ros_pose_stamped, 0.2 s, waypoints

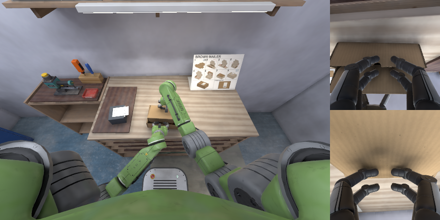R 567 -15 96, 21 -1 -98, 6 100 1, 24, tips 19 -20 130, 18 20 130, -18 20 131, -18 -20 131. L 423 29 79, 71 -4 -71, 6 100 1, 24, tips 19 20 147, 18 -20 147, -18 -22 147, -18 20 147. Base. Head 0 57. Camera 95 2 774, 55 0 -84, 0 -100 0
right_pose: {position: {x: 0.5668, y: -0.0150, z: 0.0958}, orientation: {x: 0.031, y: 0.994, z: 0.000, w: 0.106}}
right_gripper: {position: 0.0237}
right_thumb: {thumb_x: 0.0188, thumb_y: -0.0197, thumb_z: 0.1302}
right_index: {index_x: 0.0184, index_y: 0.0200, index_z: 0.1304}
right_middle: {middle_x: -0.0184, middle_y: 0.0203, middle_z: 0.1310}
right_ring: {ring_x: -0.0184, ring_y: -0.0201, ring_z: 0.1306}
left_pose: {position: {x: 0.4233, y: 0.0290, z: 0.0787}, orientation: {x: 0.029, y: 0.924, z: -0.009, w: 0.382}}
left_gripper: {position: 0.0239}
left_thumb: {thumb_x: 0.0185, thumb_y: 0.0199, thumb_z: 0.1469}
left_index: {index_x: 0.0184, index_y: -0.0201, index_z: 0.1465}
left_middle: {middle_x: -0.0184, middle_y: -0.0218, middle_z: 0.1466}
left_ring: {ring_x: -0.0184, ring_y: 0.0203, ring_z: 0.1466}
base: {forward: 0.0000, left: 0.0000, turn_left: 0.000}
head: {pan: 0.002, tilt: 0.995}

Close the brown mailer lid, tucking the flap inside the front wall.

right_pose: {position: {x: 0.5548, y: -0.0152, z: 0.0914}, orientation: {x: 0.031, y: 0.994, z: -0.001, w: 0.105}}
right_gripper: {position: 0.0278}
right_thumb: {thumb_x: 0.0193, thumb_y: -0.0213, thumb_z: 0.1320}
right_index: {index_x: 0.0184, index_y: 0.0220, index_z: 0.1323}
right_middle: {middle_x: -0.0184, middle_y: 0.0204, middle_z: 0.1309}
right_ring: {ring_x: -0.0184, ring_y: -0.0199, ring_z: 0.1305}
left_pose: {position: {x: 0.4235, y: 0.0293, z: 0.0842}, orientation: {x: 0.027, y: 0.924, z: -0.012, w: 0.382}}
left_thumb: {thumb_x: 0.0185, thumb_y: 0.0202, thumb_z: 0.1471}
left_index: {index_x: 0.0184, index_y: -0.0202, index_z: 0.1465}
left_middle: {middle_x: -0.0184, middle_y: -0.0217, middle_z: 0.1467}
left_ring: {ring_x: -0.0184, ring_y: 0.0205, ring_z: 0.1464}
head: {pan: 0.001, tilt: 0.993}
